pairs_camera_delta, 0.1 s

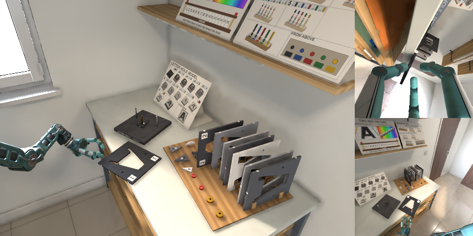R -392 173 1287, 97 22 -12, 9 -77 -63, 32, tips 0 -24 153, 21 12 152, -21 12 152. Base. Camera 1713, 1 -83 -55

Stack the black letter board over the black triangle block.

position x=-5 y=+7 z=-2 rotation rx=-3.5 ry=+0.8 rz=-3.1 grip=+1 thumb thumb_x=+0 thumb_y=+0 thumb_z=+0 index index_x=+0 index_y=+0 index_z=+0 middle middle_x=-1 middle_y=+0 middle_z=+0 | base forward=+0 left=+0 turn_left=+0.0
